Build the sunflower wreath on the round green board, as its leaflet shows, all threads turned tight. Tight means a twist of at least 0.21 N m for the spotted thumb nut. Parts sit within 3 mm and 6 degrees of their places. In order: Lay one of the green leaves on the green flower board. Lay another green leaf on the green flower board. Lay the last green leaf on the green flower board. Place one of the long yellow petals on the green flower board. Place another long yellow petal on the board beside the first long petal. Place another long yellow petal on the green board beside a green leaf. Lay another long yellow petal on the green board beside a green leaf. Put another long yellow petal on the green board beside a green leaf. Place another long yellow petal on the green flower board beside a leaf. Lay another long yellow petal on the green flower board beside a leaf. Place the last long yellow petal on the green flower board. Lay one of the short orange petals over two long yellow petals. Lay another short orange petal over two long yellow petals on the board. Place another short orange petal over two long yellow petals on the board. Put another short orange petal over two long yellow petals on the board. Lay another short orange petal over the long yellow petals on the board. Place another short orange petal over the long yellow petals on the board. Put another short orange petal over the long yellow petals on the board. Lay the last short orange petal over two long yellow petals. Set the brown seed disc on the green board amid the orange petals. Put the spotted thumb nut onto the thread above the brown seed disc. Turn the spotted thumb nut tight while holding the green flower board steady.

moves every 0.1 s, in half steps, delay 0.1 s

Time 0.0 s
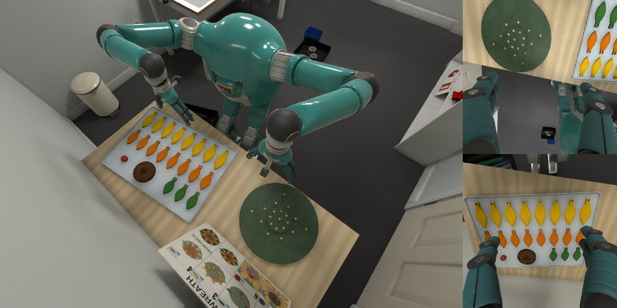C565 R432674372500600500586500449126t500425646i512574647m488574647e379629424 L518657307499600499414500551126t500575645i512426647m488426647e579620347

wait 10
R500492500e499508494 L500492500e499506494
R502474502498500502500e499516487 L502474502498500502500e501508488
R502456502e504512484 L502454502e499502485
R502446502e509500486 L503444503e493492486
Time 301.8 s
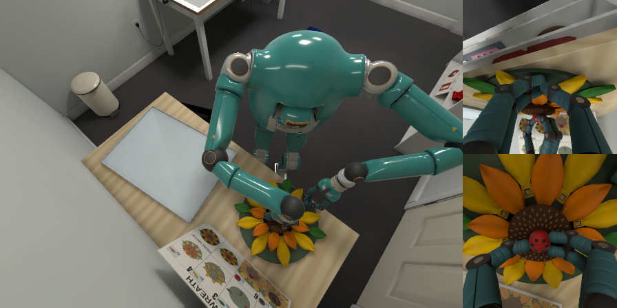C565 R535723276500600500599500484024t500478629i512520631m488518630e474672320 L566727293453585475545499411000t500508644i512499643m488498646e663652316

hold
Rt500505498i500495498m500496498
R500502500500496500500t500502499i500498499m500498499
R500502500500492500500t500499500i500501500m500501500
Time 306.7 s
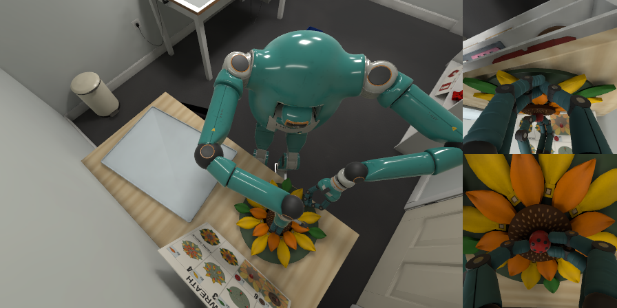C565 R534723277500600500446500416024t500478629i512520630m488518630e471656316 L566727293453585475545499411000t500508644i512500644m488498646e663652316

R501500496500614500500t500510496 Lt500499500i500495502
R501502496500614500500t500509496i500492497m500493497
R501502496500612500500
R501502496500614500500t500508496m500494497
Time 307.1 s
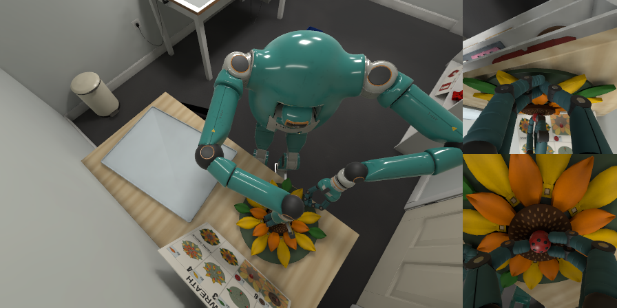C565 R535723277500600500401500483024t500478629i512520631m488518630e471658317 L566727293453585475545499411000t500508644i512500643m488498646e663652316

R501502496500614502500t500508497 Li500496503
R499502496500614502500i500493497e503518503
R499502496500612500500
R499502496500612500500
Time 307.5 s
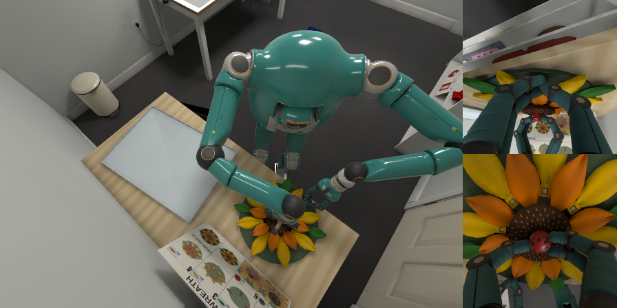C565 R535723277500600500421500561024t500478629i512520631m488518630e471660317 L566727293453584475545499411000t500508644i512500643m488498646e663652316

R499502496500612500500
R499502496500614500500
R498502498500614502500
R498502498500614502500
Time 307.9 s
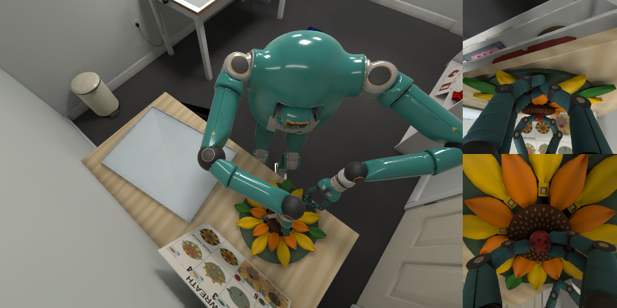C565 R535723277500600500491500600024t500479629i512520631m488518630e472663318 L566727293453585475545499411000t500508644i512500643m488498646e663652316

R498502498500612500500
R498502498500612500500
R498502500500610500500t500506497i500493497m500494497
R498502500500612500500t500507497
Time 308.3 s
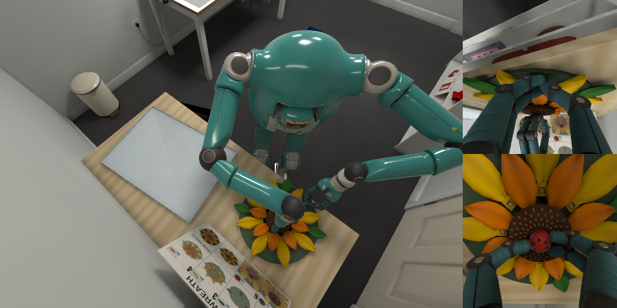C565 R535723276500600500567500574024t500479629i512520631m488518630e473666318 L566727293453585475545499411000t500508644i512500643m488498646e663652316

R498502500500614502500t500505499i500494498m500495498
R500502500500612502500t500506498
R500502500500604500500t500507497i500493497m500494497
R500502500500566500500i500492497
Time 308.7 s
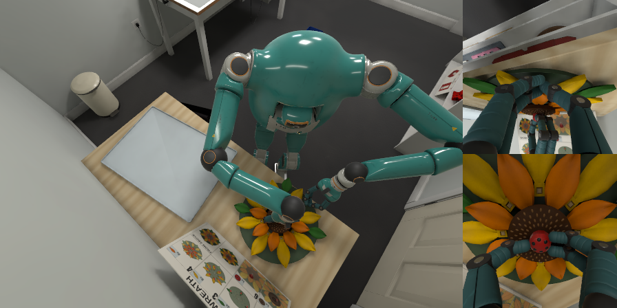C565 R535723276500600500600500501024t500478630i512520631m488518630e473670319 L566727293453585475545499411000t500508644i512500643m488498646e663652316

hold
R502502500500504500500t500508497
Rt500507497i500493497
Li500496503
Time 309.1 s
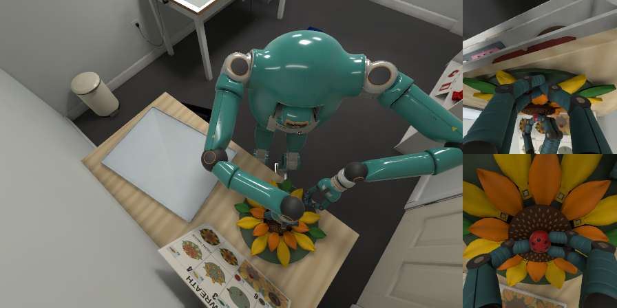C565 R535723276500600500598500481024t500478630i512520631m488518630e473671319 L566727293453585475545499411000t500508644i512500643m488498646e663652316

Rt500506498i500494498m500495498
R500502500500498500500t500502499i500498499m500498499
R502502500500496500500t500499500i500501500m500501500
R502502500500492502500t500498500i500502500m500502500
R502502500500480500500t500497500i500504500m500504500
R502500498500442500500t500497500i500504500m500504500 Lt500499500
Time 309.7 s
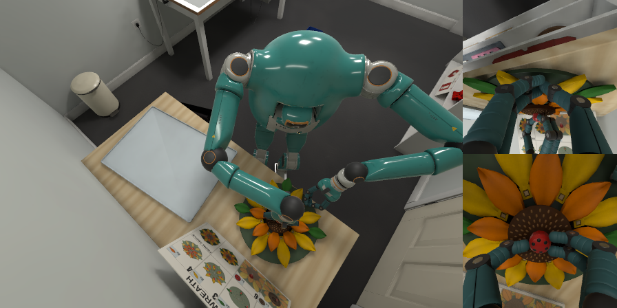C565 R535723276500600500599500484027t500476630i512521631m488519630e473671319 L566727293453585475545499411000t500508644i512500643m488498646e663652316

R500500498500406500500t500497500
R500500498500390500500t500499500m500502500
R500500498500386500500m500502500
R500500498500386500500
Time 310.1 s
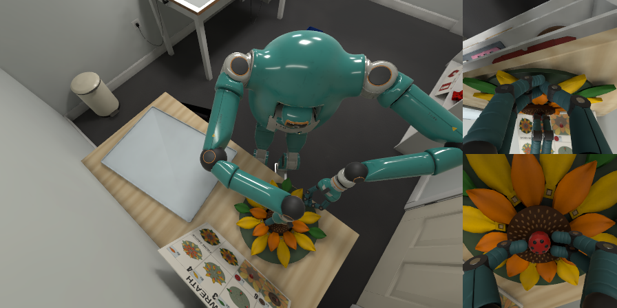C565 R535724277500600500591500542033t500473630i512525631m488523630e473668319 L566727293453585475545499411000t500508644i512500643m488498646e663652316

R500500500502386500500t500501500
R502500500502384498500
R502500500500384498500
R500500500500384500500
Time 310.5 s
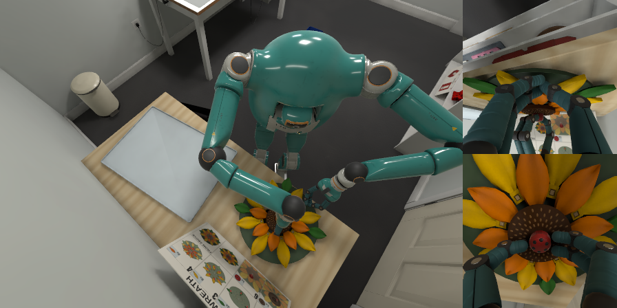C565 R535723277500600500529500596033t500474630i512525631m488524630e472664318 L566727293453585475545499411000t500508644i512500643m488498646e663652316

R500500500500382500500m500500501
R498502500500382500500
R498502502500386500500
R500500500500384500500
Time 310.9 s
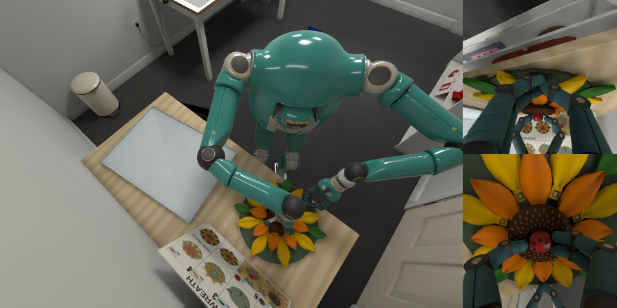C565 R535724277500600500446500584033t500474630i512525631m488524631e472662317 L566727293453585475545499411000t500508644i512500643m488498646e663652316

R500500500502384500500
R498500500502384498500
R498500500500384498500
R498500500500386500500
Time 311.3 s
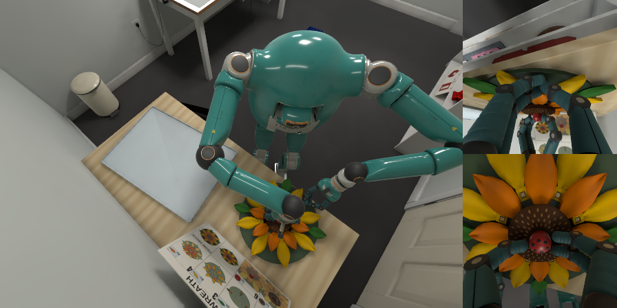C565 R535723277500600500401500515033t500474630i512525631m488524631e471659317 L566727293453585475545499411000t500508644i512500643m488498646e663652316

R498500500500384500500
R498500498500384500500
R498502498500382500500
R498500498500384500500
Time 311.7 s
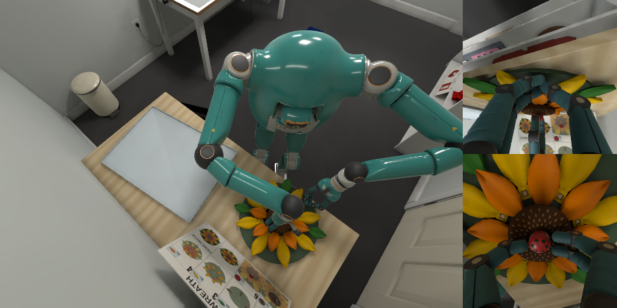C565 R534723277500600500424500436033t500474630i512525631m488524631e471657316 L566727293453585475545499411000t500508644i512500643m488498646e663652316

R498500498502386500500
R501500496502384500500
R501502496500382498500
R501502496500382498500
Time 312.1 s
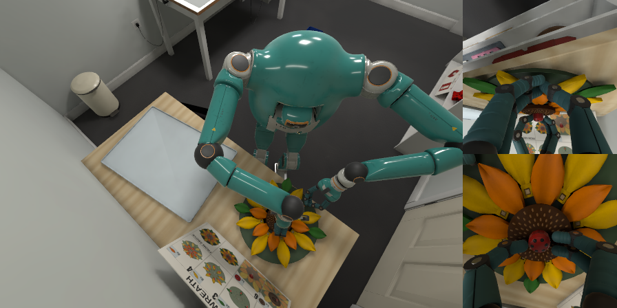C565 R534723277500600500498500400033t500474630i512525631m488524631e471655316 L566727293453585475545499411000t500508644i512500643m488498646e663652316

R500500498500392500500
R500500498500432500500 Li500497503
R500500498500474500500
hold
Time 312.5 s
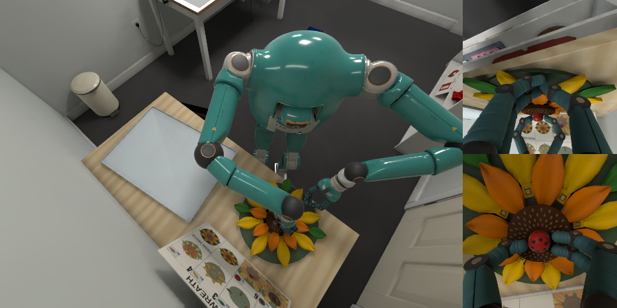C565 R534723276500600500564500424033t500474630i512525631m488524631e471654316 L566727293453585475545499411000t500508644i512500644m488498646e663652316

Li500496502
Rt500504500i500495500m500495500
Rt500510500i500489500
Rt500507500i500495500m500495500
Rt500498499i500499499m500495499
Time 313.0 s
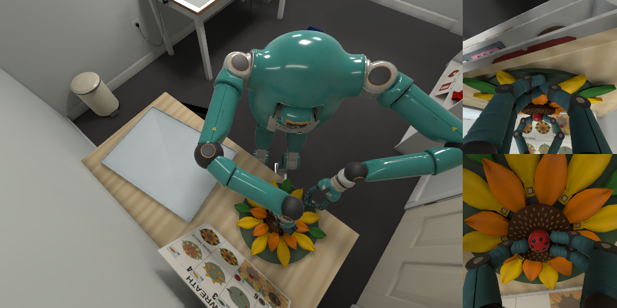C565 R534723276500600500566500425027t500477630i512521631m488521631e471654316 L566727293453585475545499411000t500508644i512500643m488498646e663652316

Rm500495500
Rt500504497i500494497m500497498
Rt500511495i500490496m500494496
Rt500513494i500490496m500493496
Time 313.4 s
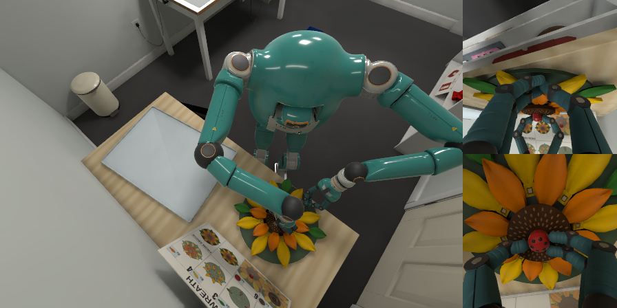C565 R534723276500600500566500425024t500477629i512519630m488516630e471654316 L566727293453585475545500411000t500508644i512500643m488498646e663652316

Rt500510496i500491497m500494497
Rt500510496i500490497
hold
Rm500493497
R500502500 Lt500498500
R500502500500508500500
R500502500502548500500
R500502502502592500500
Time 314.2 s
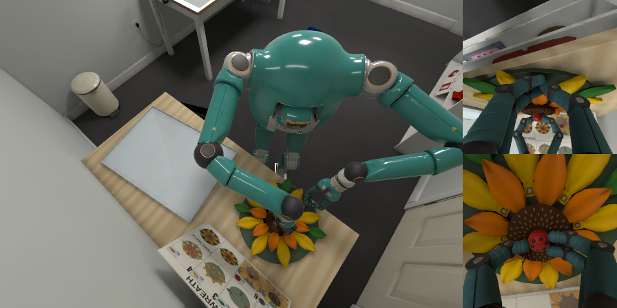C565 R534723276500600500564499423023t500478629i512519631m488516630e471654316 L566727293453585475545499411000t500508644i512500643m488498646e663652316

R500502502500614502500
R500502502500618502500
R502502502500620500500t500512494i500489495m500492495
R502502500500618500500t500513494i500488495m500491495
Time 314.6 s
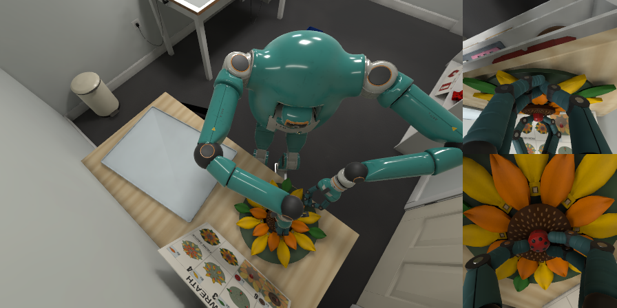C565 R534723277500600500493500400023t500478629i512519631m488516630e471655316 L566727293453585475545499411000t500507645i512500643m488498646e663652316

R502502500500618500500
R502502500500618500500
R504502499500618500500
R504502499500620500500
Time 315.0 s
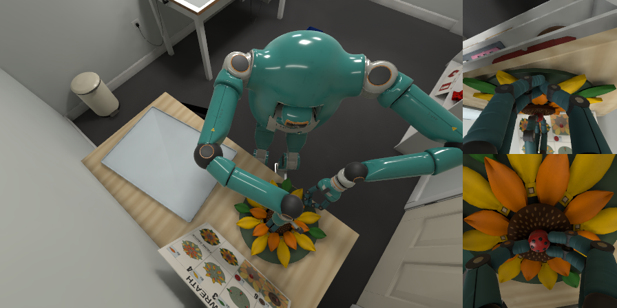C565 R534723277500600500427500432023t500478629i512519631m488516630e470657317 L566727293453585475545499411000t500507645i512500643m488498646e663652316

R503502497500618500500
R503502497500620500500e503520503
R503502497500618500500
R501502496500616500500
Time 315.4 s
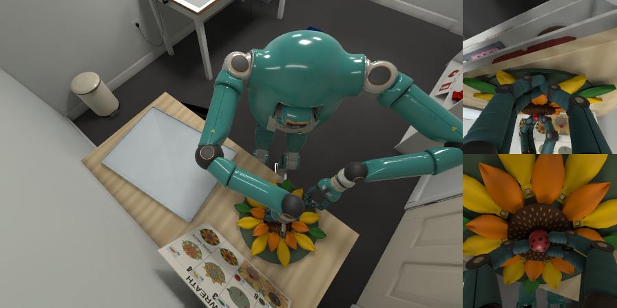C565 R535723278500600500403500524023t500478629i512519631m488517630e471660317 L566727293453585475545499411000t500507645i512500643m488498646e663652316

R501502494500598500500
R501502494500578500500 Lt500499500
R499502496500570500500
R499502496500562500500 Lt500499499
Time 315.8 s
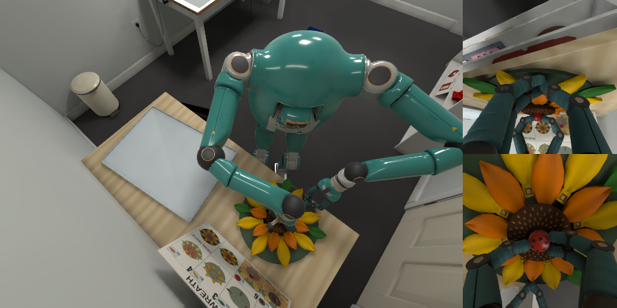C565 R535723277500600500437500578023t500478629i512520631m488517630e472662317 L566727293453585475545499411000t500507645i512500643m488498646e663652316

R499502496500540500500
hold
Rt500511495i500488494m500490494
hold
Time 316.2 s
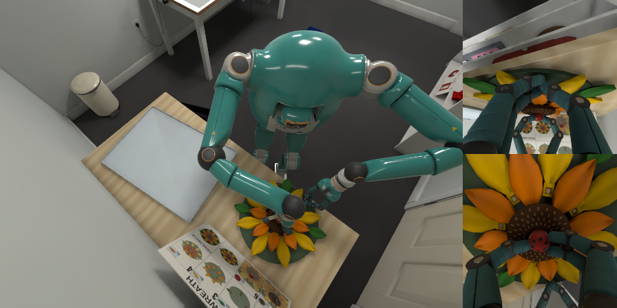C565 R535723277500600500469500595023t500478629i512519631m488517630e472663317 L566727293453585475545499411000t500508644i512500643m488498646e663652316

R498502498498504500500
R498502498498522500500
R500502498500542500500
R500502498500552500500
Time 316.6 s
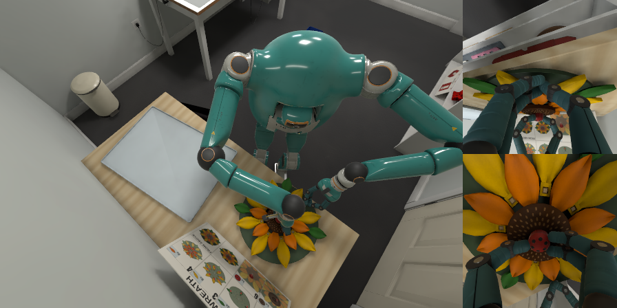C565 R535723277500600500479500598023t500478630i512519631m488517630e472663317 L566727293453585475545499411000t500508644i512500643m488498646e663652316

R500502498500554500500
R500502500500554500500
R498502500500554500500
R498502500500554500500
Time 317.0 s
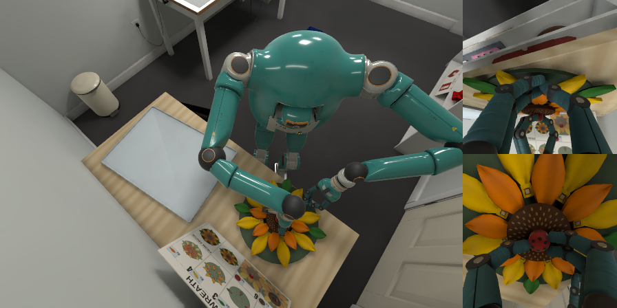C565 R536723277500600500518500598023t500478630i512519631m488517630e472665318 L566727293453585475545499411000t500508644i512500643m488498646e663652316

R498502500500552500500
R498502500502534500500
hold
Rm500494497
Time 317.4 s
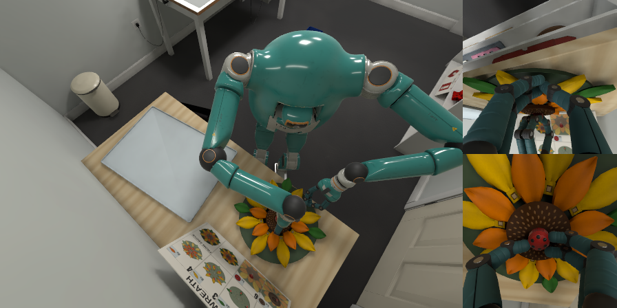C565 R536723277500600500544500590022t500478630i512520631m488514628e473666318 L566727293452584475545500411000t500508644i512499643m488498646e663652316

hold
Rt500509496i500491496m500496498
R498502502t500503499i500497499m500499500
R500500500500498500500t500499500i500501500m500501500
R500500500500494500500t500498500i500502500m500502500
R500500500500482500500t500496500i500504500m500504500
R498502502500448500500t500495500i500504500m500505500
